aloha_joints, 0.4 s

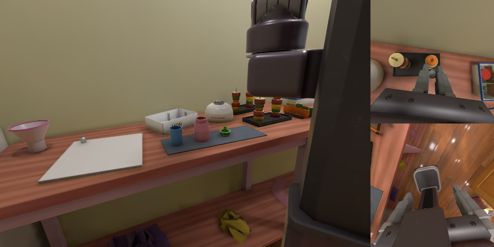R joints -14 -3 32 119 0 33 14, 327 -124 1107, 0 0 -100, 0 -100 0, 94. L joints 4 51 7 80 -55 28 -89, 628 313 1048, 37 41 -84, 75 -66 1, 18. Torso joints 836. Base. Camera -460 147 1141, 82 48 -31, 49 -87 -5
[0.068, 0.895, 0.118, 1.389, -0.952, 0.486, -1.554, 0.20, -0.238, -0.055, 0.554, 2.073, -0.002, 0.571, 0.239, 1.00, 0.836, 0.000, 0.000, 0.000]

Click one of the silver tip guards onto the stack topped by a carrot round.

[0.117, 1.006, 0.051, 1.268, -0.837, 0.508, -1.725, 0.00, -0.237, -0.055, 0.554, 2.073, -0.002, 0.571, 0.239, 1.00, 0.836, 0.000, 0.000, 0.000]
